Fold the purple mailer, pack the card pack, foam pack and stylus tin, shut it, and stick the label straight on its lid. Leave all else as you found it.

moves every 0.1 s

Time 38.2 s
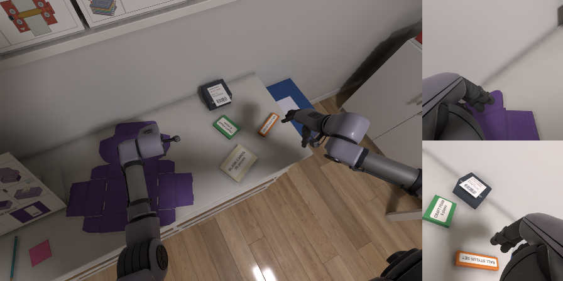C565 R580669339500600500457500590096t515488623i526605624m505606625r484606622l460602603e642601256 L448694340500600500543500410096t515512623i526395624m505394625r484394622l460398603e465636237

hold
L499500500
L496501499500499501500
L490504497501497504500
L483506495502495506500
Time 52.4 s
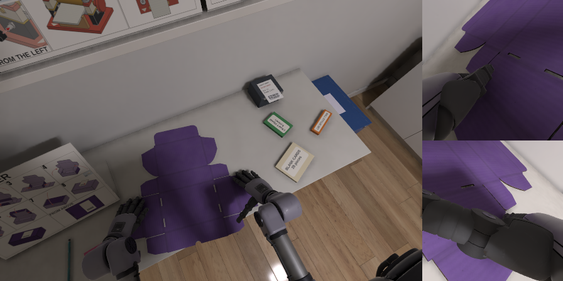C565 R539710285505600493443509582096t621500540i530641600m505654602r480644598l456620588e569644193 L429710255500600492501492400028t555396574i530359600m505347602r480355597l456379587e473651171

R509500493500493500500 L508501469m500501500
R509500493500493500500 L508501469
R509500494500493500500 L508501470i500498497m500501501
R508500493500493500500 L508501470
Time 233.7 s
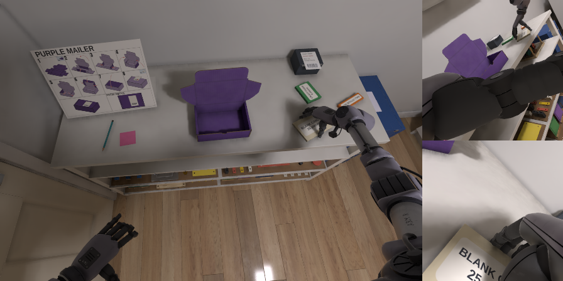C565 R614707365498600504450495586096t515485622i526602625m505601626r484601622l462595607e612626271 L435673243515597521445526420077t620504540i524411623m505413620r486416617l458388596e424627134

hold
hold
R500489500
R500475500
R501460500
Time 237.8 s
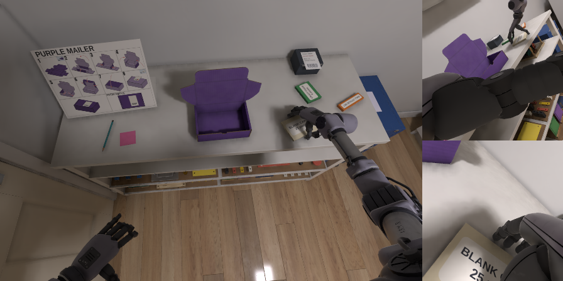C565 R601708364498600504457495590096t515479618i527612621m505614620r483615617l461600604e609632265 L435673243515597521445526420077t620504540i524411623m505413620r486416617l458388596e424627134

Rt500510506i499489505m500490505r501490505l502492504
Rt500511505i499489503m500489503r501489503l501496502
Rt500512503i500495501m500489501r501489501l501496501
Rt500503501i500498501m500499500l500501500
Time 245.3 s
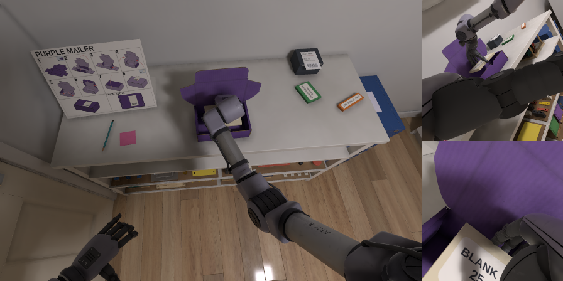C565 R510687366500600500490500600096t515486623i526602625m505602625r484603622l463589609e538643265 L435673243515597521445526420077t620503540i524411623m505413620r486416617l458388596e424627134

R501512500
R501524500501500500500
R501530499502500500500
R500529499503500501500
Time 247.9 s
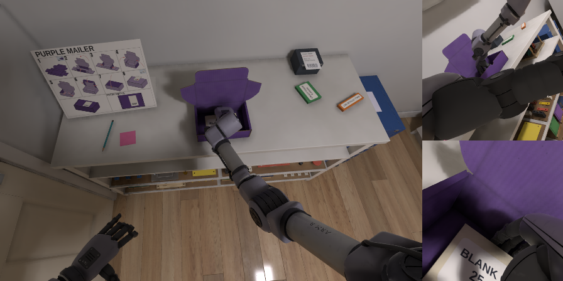C565 R510707366500600503490497599096t515483621i526604624m505604625r484605622l462592608e539643265 L435673243515597521445526420077t620503540i524411623m505413620r486416617l458388596e424627134

Rt500498499i500504499m500505499l498507496
Rt501499500m500505499l498508496
Rt501498499l498510495
Rt500502501i500499500m500503499
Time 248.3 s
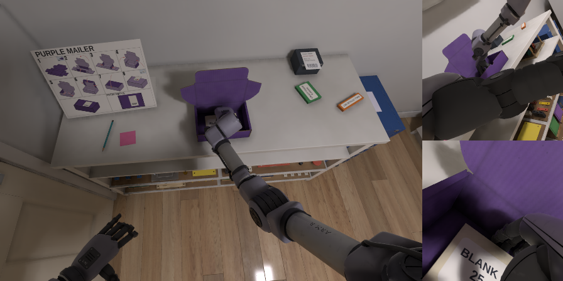C565 R510707366500600503490497599096t515483620i526609623m505607625r484609621l461600604e539643265 L435673243515597521445526420077t620504540i524411623m505413620r486416617l458388596e424627134

Rt500505501i500496501m500500499
Rt500511503i500493502m500498500
Rt500513503i500493502m500497500
R500495500i500493503m500496502r501493501l501495503
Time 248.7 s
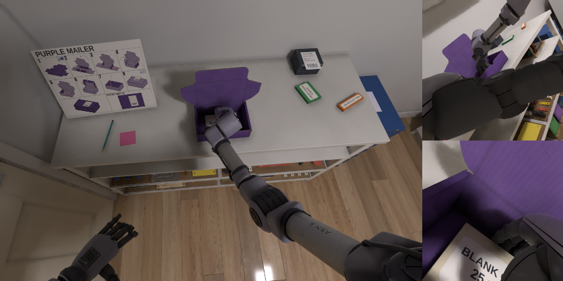C565 R510707366500600503490497599096t515488622i526605624m505606624r484609621l460604602e539643265 L435673243515597521445526420077t620503540i524411623m505413620r486416617l458388596e424627134

R500486500499500500500t500508502m500497501
R500479501498500500500t501505501i500494502l501495503
R500477501497500500500t501502500i500496501m500498500
R500474501t500492499i501507497m500505499r499506499l499504498
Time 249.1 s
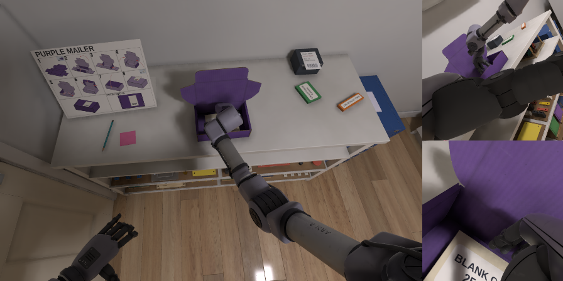C565 R510699366500600501490499600092t515494623i525598627m505604625r484602622l461599605e539643265 L435673243515597521445526420077t620504540i524411623m505413620r486416617l458388596e424627134

R499467500i501511496r499507499l499507496
R501470499t500494499
Rr500502499
R501498500
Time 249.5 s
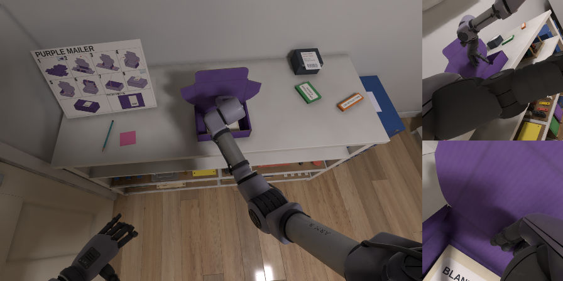C565 R510689366500600500490500600096t515485622i526604625m505609624r484609621l460605601e538643265 L435673243515597521445526420077t620503540i524411623m505413620r486416617l458388596e424627134

hold
R500500500
R511497497500501500500
R527493492500504500500
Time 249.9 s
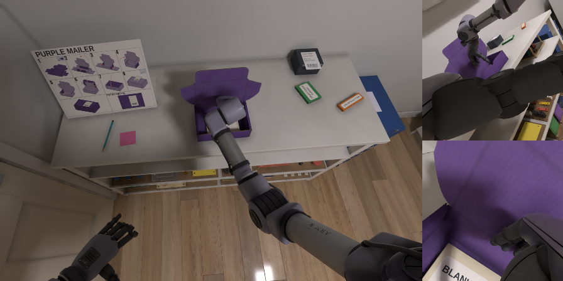C565 R512688365500600500491500600096t515485622i526605625m505609624r484609620l459606601e540644264 L435673243515597521445526420077t620504540i524411623m505413620r486416617l458388596e424627134

R536490490500505500500
R538490490500505500500
R541492492500509500500
R547497494499514500500
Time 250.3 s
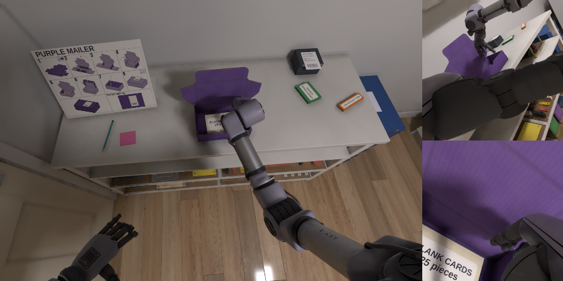C565 R529684361499600501501499600096t515485622i526605625m505609624r484609620l459606601e551648259 L435673243515597521445526420077t620504540i524411623m505413620r486416617l458388596e424627134

R549500495499517499500
R550500495500518499500
R550500494500518500500
R551501494500518500500
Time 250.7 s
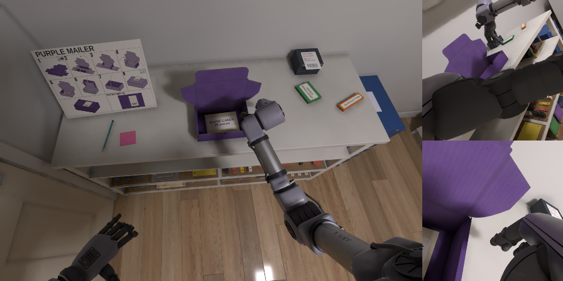C565 R550684359499600500527500596096t515485622i526605625m505609624r484609620l459606601e566650257 L435673243515597521445526420077t620503540i524411623m505413620r486416617l458388596e424627134

R550500495500518499500
R549500495500519499500
R550500495500519500500
R551500494499518500500
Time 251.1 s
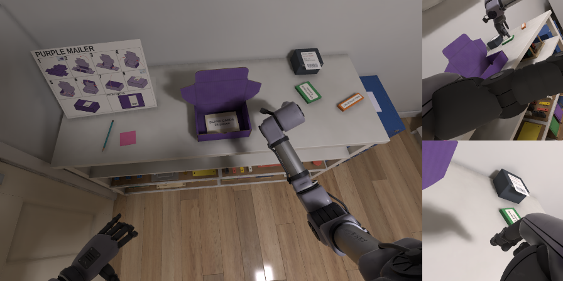C565 R572684356499600501553500585096t515485622i526605625m505609624r484609620l459606601e582648257 L435673243515597521445526420077t620504540i524411623m505413620r486416617l458388596e424627134

R550500495499518500500
R551500495500518499500
R549500494500518499500
R551500494500519499500
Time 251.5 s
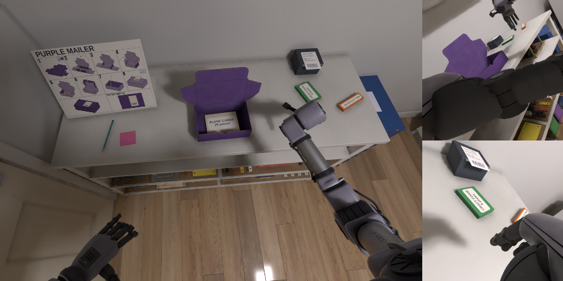C565 R592684354500600500572500569096t515485622i526605625m505609624r484609620l459606601e597643257 L435673243515597521445526420077t620503540i524411623m505413620r486416617l458388596e424627134

R549500495500518500500
R549499495500517500500
R551499494500518499500
R550500495499518499500
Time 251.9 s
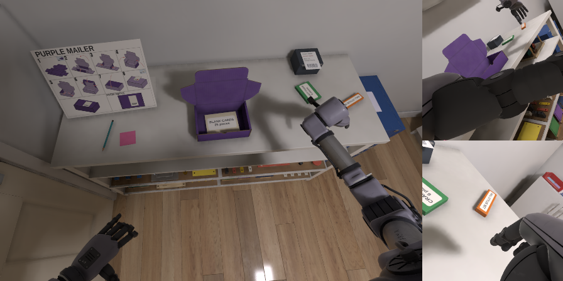C565 R617684352500600500590500544096t515485622i526605625m505609624r484609620l459606601e611634259 L435673243515597521445526420077t620504540i524411623m505413620r486416617l458388596e424627134

R549500495499518500500
R550499495500518500500
R547499494500517499500
R541500495500515499500
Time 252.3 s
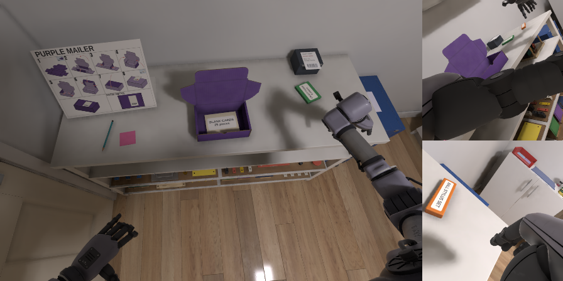C565 R638684349500600500598500518096t515485622i526605625m505609624r484609620l459606601e619626262 L435673243515597521445526420077t620503540i524411623m505413620r486416617l458388596e424627134

R527500497500510500500
R511499499
L500500500
R499500500500500499500
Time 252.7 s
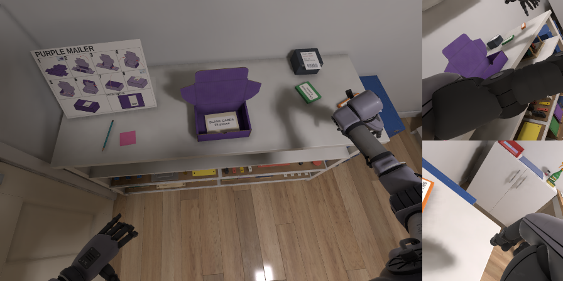C565 R645684349499600500600501509096t515485622i526605625m505609624r484609620l459606601e620624264 L435673243515597521445526420077t620504540i524411623m505413620r486416617l458388596e424628134

R500500500
hold
B501496506
B504488520
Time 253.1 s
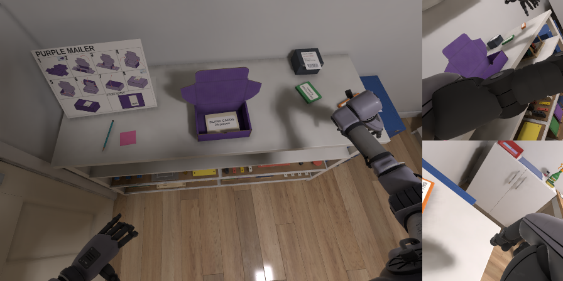C565 R645684349500600500600500510096t515485622i526605625m505609624r484609620l459606601e620624264 L435673242515597521446526420077t620504540i524411623m505413620r486416617l458388596e425628134

B507478536
B510470551
B512464560
B514461565
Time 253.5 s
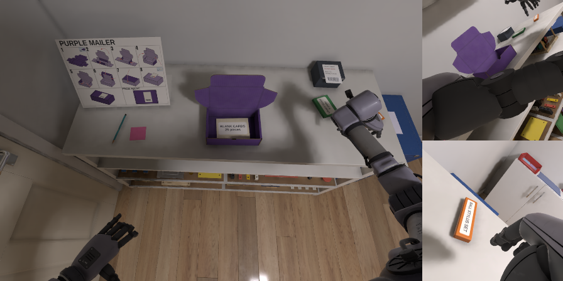C565 R644684355500600500599500512096t515485622i526605625m505609624r484609620l459606601e621624269 L437674243515597522447526419077t620503540i524411623m505413620r486416617l458388596e429628135

B514462564
B512466557
B509474545
B506482531
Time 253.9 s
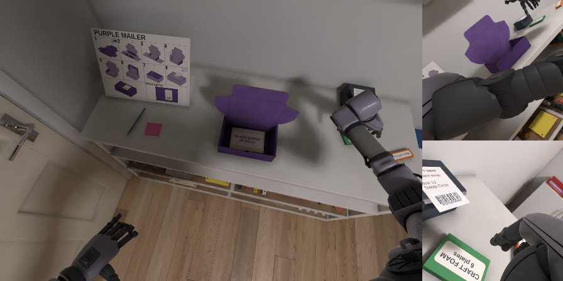C565 R642681346500600500600500509096t515485622i526605625m505609624r484609620l459606601e617622263 L432671240515596521445526420077t620504540i524411623m505413620r486416617l458388596e423625131

B502492514
hold
hold
hold
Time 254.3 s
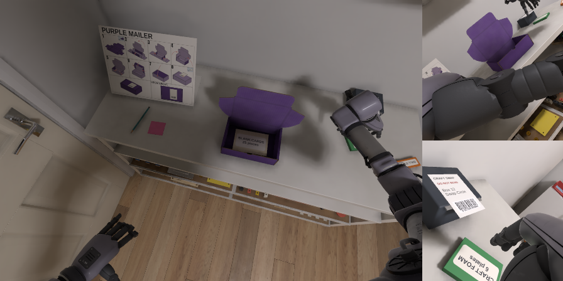C565 R640686350500600500600500509096t515485622i526605625m505609624r484609620l459606601e615626265 L431676244515597521445526420077t620503540i524411623m505413620r486416617l458388596e419630136

hold
hold
hold
R512510500t500504502i500499501m500496501r500498501l501495503
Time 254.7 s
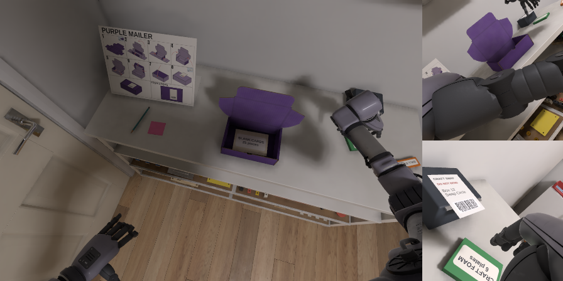C565 R641686351500600500600500509096t515485622i526605625m505609624r484609620l460605601e615626265 L431676244515597521445526420077t620504540i524411623m505413620r486416617l458388596e420630136

R524520501t500505502i500498501m500499500r501495502
R529524501t500515504i499492503m500496501
R529526501t500503501i500499500m500498501r500499501
R522525501t500507502i500498501m500497501r500499500
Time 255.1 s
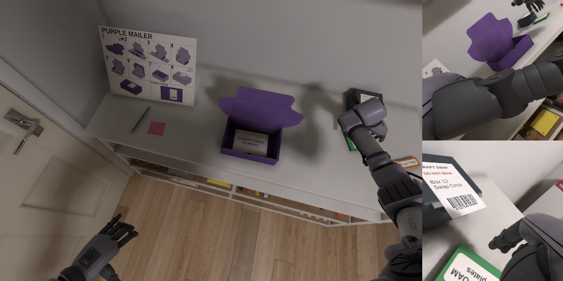C565 R653697351499600500600501509093t515494625i525598627m505605625r484605622l461601604e611628269 L431676244515597521445526420077t620503540i524411623m505413620r486416617l458388596e420630136

R513524501t500495499i501505499m500499500
R506522500
R502519500
R501518500
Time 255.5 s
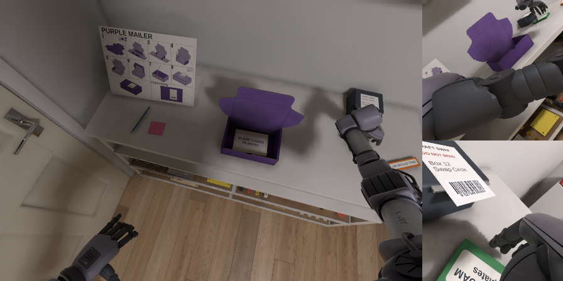C565 R656706351500600500600500509096t515490624i525601626m505604625r484604622l461601604e604630275 L431676244515597521445526420077t620503540i524411623m505413620r486416617l458388596e420630136

R499516500
R499510500
hold
hold
hold
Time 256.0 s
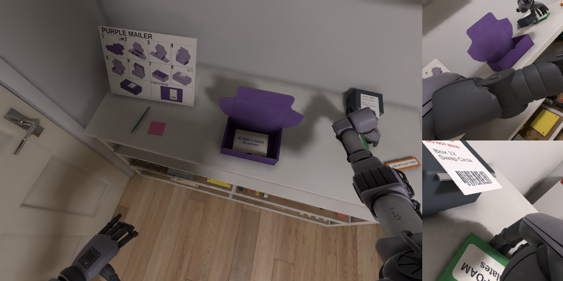C565 R656710351500600500600500509096t515490624i525601626m505604625r484604622l461601604e599631278 L431676244515597521445526420077t620504540i524411623m505413620r486416617l458388596e420630136

hold
hold
R500500499
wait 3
Rt500506501i500499500m500496500r500497500
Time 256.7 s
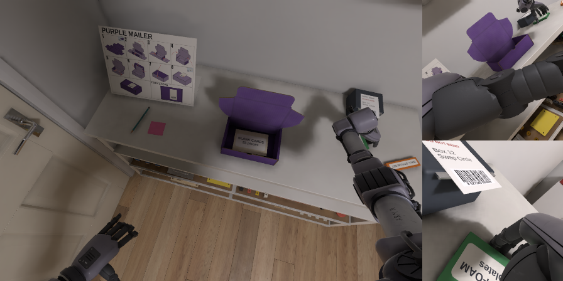C565 R656710351500600500600500509096t515490624i525601626m505604625r484604622l461601604e600631278 L431676244515597521445526420077t620504540i524411623m505413620r486416617l458388596e420630136

Rt500509501i500496500m500493500r501493500l501497502
Rt500511500i499493499m500490500r501490500l501494503
Rt500511499i500495498m500489500r501490500l502493503
Rt500510500m500489500r501490500l502493503
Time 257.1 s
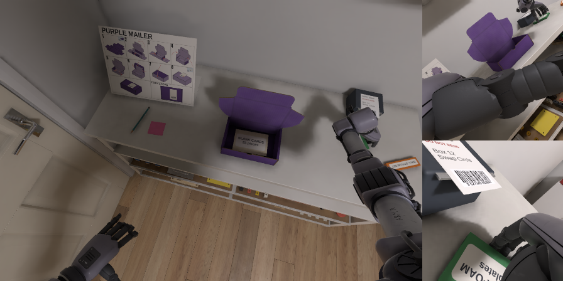C565 R656709351500600500600500509078t515501624i525593626m505594625r485594622l462595607e600631278 L431676244515597521445526420077t620503540i524411623m505413620r486416617l458388596e420630136

Rt500503500i501505499m500498500r500501500l501494502
Rt500508501i500500501r500499500
Rt500515500i500496501m500499500
Rt500518500i499492501m500496500
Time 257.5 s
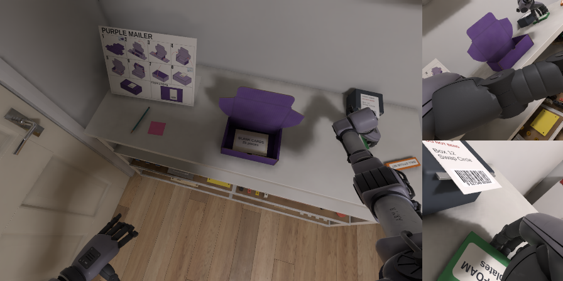C565 R656709351500600500600500509077t516503624i525595626m505594625r485594622l463589609e600631278 L431676244515597521445526420077t620504540i524411623m505413620r486416617l458388596e420630136

Rt500516500m500494500r500497500
Rm500493500
hold
Rr500496501
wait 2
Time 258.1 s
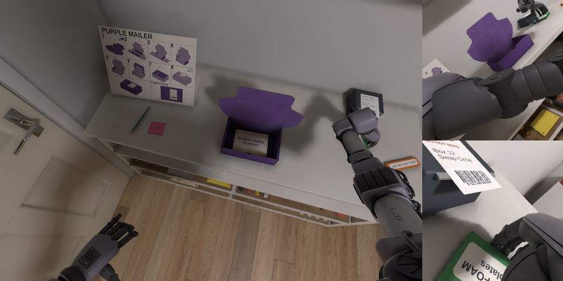C565 R656709351500600500600500509075t515504624i525594626m505594625r485594622l463589609e600631278 L431676244515597521445526420077t620504540i524411623m505413620r486416617l458388596e420630136

R500487500i500494501r500497500
R501473500
R502460499
R498454499500499501500
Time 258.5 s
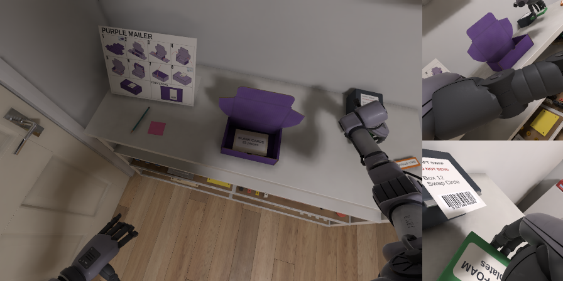C565 R656696351500600501600499509075t515504624i525594626m505594625r485594622l463589609e609629271 L431676244515597521445526420077t620503540i524411623m505413620r486416617l458388596e419630136

R487459496500494501500
R475471491499488500500
R466485487499484500500
R462495487499482501500
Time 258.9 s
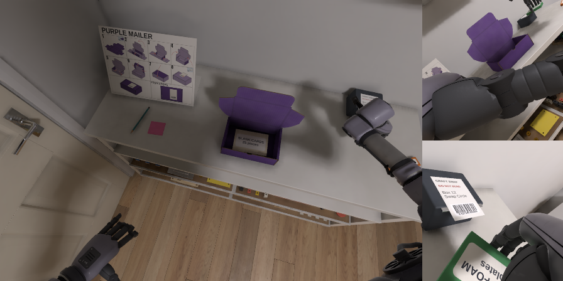C565 R645686347501600501596499527075t515504624i525594626m505594625r485594622l463589609e625618260 L431676244515597521445526420077t620504540i524411623m505413620r486416617l458388596e419630136

R462500487499482502500
R461501486499481502500
R463501486500482501500
R463500487500482501500
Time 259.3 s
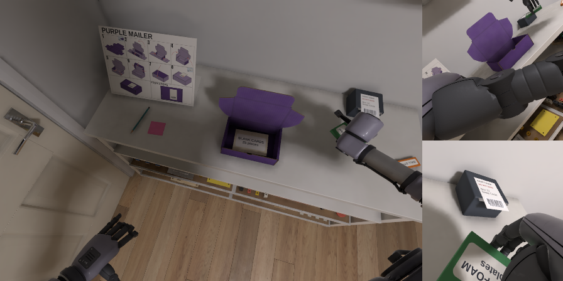C565 R630686342501600500587499550075t515504624i525594626m505594625r485594622l463589609e631612253 L431676244515597521445526420077t620503540i524411623m505413620r486416617l458388596e419630136

R462500487499482501500
R463500487500482500500
R463500487500482501500
R462501487499481501500
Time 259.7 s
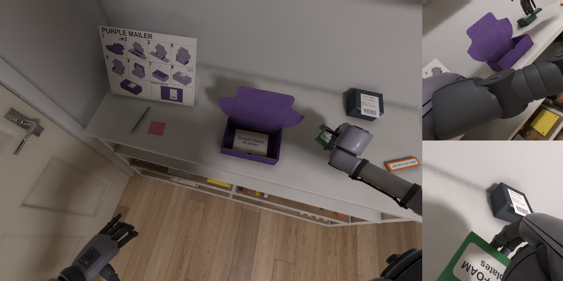C565 R612686335500600500567500574075t515504624i525594626m505594625r485594622l463589609e632612247 L431676244515597521445526420077t620503540i524411623m505413620r486416617l458388596e420630136

R463500487500482500500
R463500487500483501500
R463501487500482501500
R462501488500482501500
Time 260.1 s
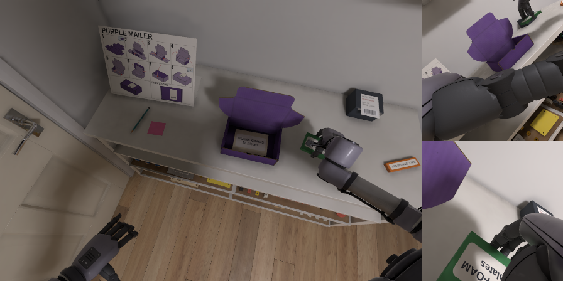C565 R595686329500600500545500589075t515504624i525594626m505594625r485594622l463589609e629620240 L431676244515597521445526420077t620504540i524411623m505413620r486416617l458388596e420630136

R457500490500483501500
R453500494500485500500
R450500501500489500500
R450501507500493500500
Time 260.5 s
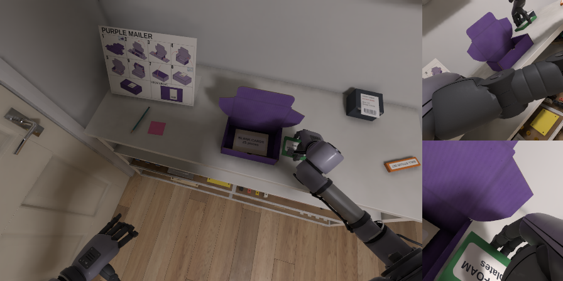C565 R575686328500600500527500596075t515504624i525594626m505594625r485594622l463589609e611638231 L431676244515597521445526420077t620503540i524411623m505413620r486416617l458388596e420630136

R449500512
R450500514
R451500516
R452500517
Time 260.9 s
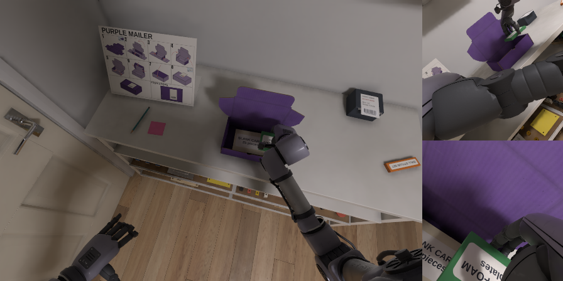C565 R553686334500600500525500597075t515504624i525594626m505594625r485594622l463589609e577654234 L431676244515597521445526420077t620504540i524411623m505413620r486416617l458388596e420630136

R456502518
R464505518
R471507519
R477508518500499501500
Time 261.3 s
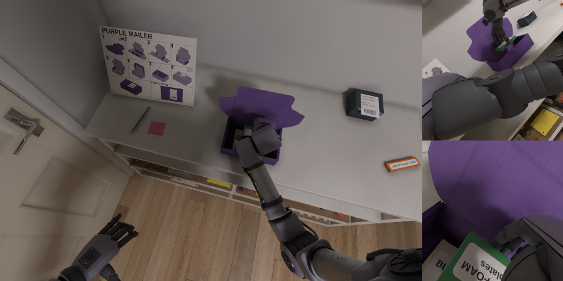C565 R539688341500600500525500597075t515504624i525594626m505594625r485594622l463589609e555656241 L431676244515597521445526420077t620503540i524411623m505413620r486416617l458388596e420630136

R488505511
R497501503500500500500
hold
R500500500
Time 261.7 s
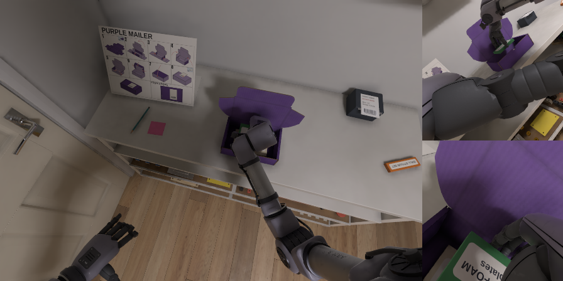C565 R536689344500600500524500597075t515504624i525594626m505594625r485594622l463589609e552655243 L431676244515597521445526420077t620504540i524411623m505413620r486416617l458388596e420630136

R500502501
R501510500
R501519500
R500524499
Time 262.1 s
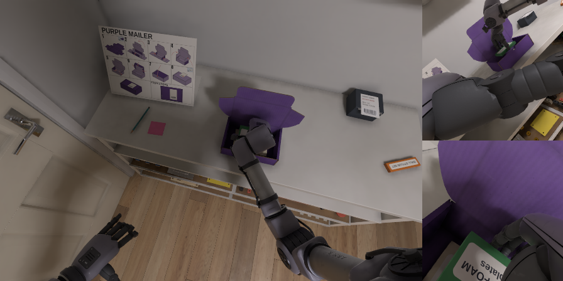C565 R536695344500600500524500597075t515504624i525594626m505594625r485594622l463589609e553655243 L431676244515597521445526420077t620503540i524411623m505413620r486416617l458388596e420630136

R500524500
R500520500
R500515500
R500513499
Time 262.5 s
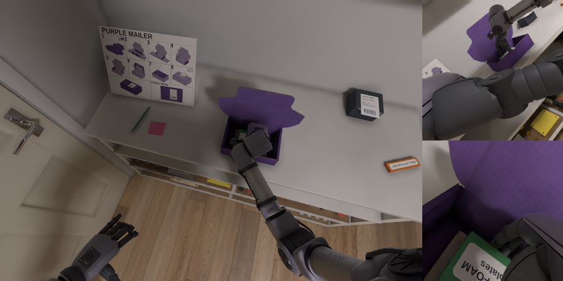C565 R536703344500600500524500597075t515504624i525594626m505594625r485594622l463589609e553656242 L431676244515597521445526420077t620503540i524411623m505413620r486416617l458388596e420630136

R500511499
R500507500
hold
hold
hold
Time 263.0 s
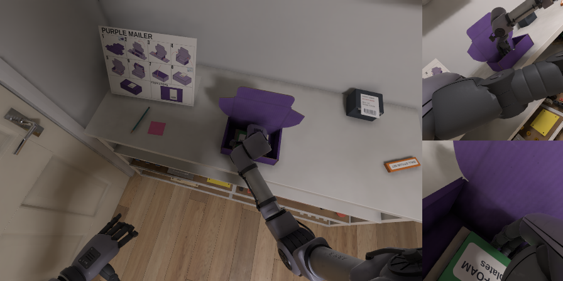C565 R536705344500600500524500597075t515504624i525594626m505594625r485594622l463589609e553656242 L431676244515597521445526420077t620504540i524411623m505413620r486416617l458388596e420630136

Rt499511500i500496500m500495500
Rt500504500i500499500m500498500r500499500
Rt500499500i500501500m500501500r500501500
Rl500501500
Ri500501500m500501500r500501500l500500501
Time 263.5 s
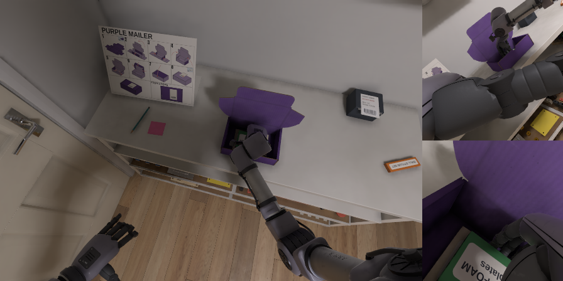C565 R536705344500600500524500597078t515502624i525595626m505595625r485595622l463589609e553656242 L431676244515597521445526420077t620503540i524411623m505413620r486416617l458388596e420630136

Rt500499500i500501500m500501500r500501500l500501500
Rt500498500i500503500m500503500r500503500l499503499
Rt500491500i501506500m500506500r499506500l498508497
Rl498508497
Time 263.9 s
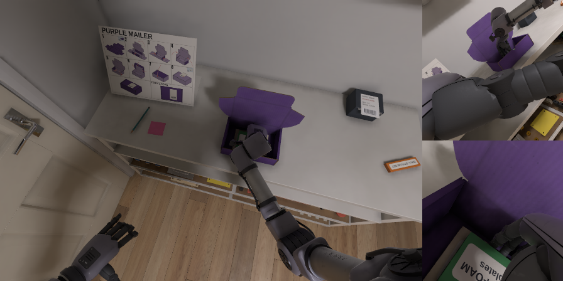C565 R536705344500600500524500597086t515498624i525599626m505598625r485598622l462593608e553656242 L431676244515597521445526420077t620504540i524411623m505413620r486416617l458388596e420630136

Ri500503499m500503500l499506497
hold
Ri500499500
Ri500502499
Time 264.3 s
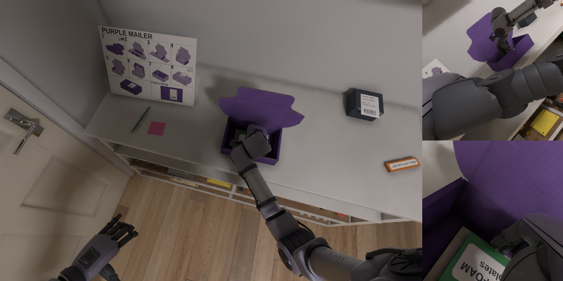C565 R536705344500600500524500597092t515493624i525598627m505601625r484601622l462596606e553656242 L431676244515597521445526420077t620504540i524411623m505413620r486416617l458388596e420630136

Ri500502499l499502499
hold
R500498500
R500490500
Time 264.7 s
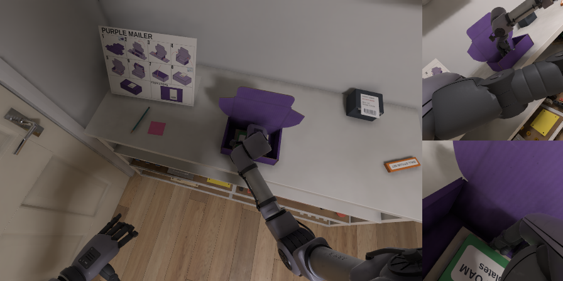C565 R536705344500600500524500597091t515492624i525596627m505601625r484601622l461597606e553656242 L431676244515597521445526420077t620503540i524411623m505413620r486416617l458388596e420630136

R500481500
R500471500
R501465499r500499500
R506465495
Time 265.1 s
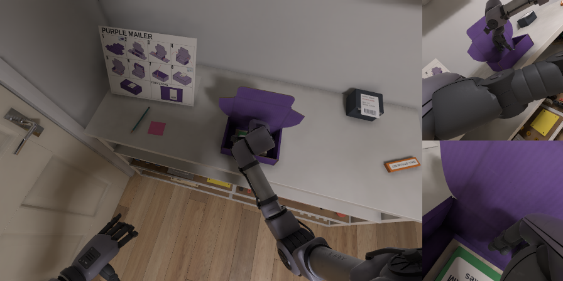C565 R536696344500600500524500597091t515493624i525596627m505601625r484601622l461597606e553656242 L431676244515597521445526420077t620504540i524411623m505413620r486416617l458388596e420630136

R510469490500499500500
R504484486500495500500
R492498487499489500500
R472503494499485500500
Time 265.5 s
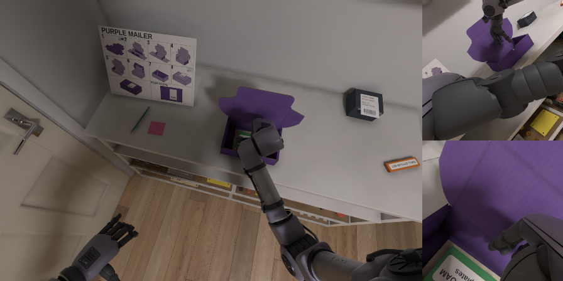C565 R537686339500600500516500599091t515493624i525596627m505601625r484601622l461597606e555656238 L431676244515597521445526420077t620503540i524411623m505413620r486416617l458388596e419630136

R458501503500483500500
R454499507500483500500
R461500506500485500500
R477500504
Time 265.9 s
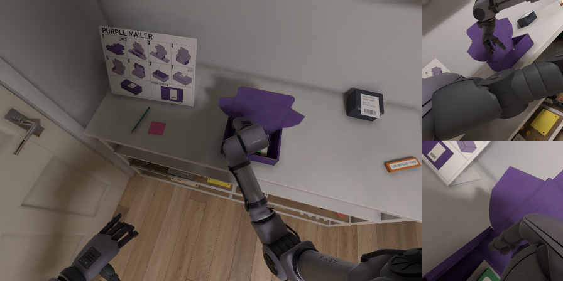C565 R519686341501600500492500600091t515493624i525596627m505601625r484601622l461597606e542654240 L431676244515597521445526420077t620504540i524411623m505413620r486416617l458388596e420630136

R492500501500497501500
hold
hold
B499500499
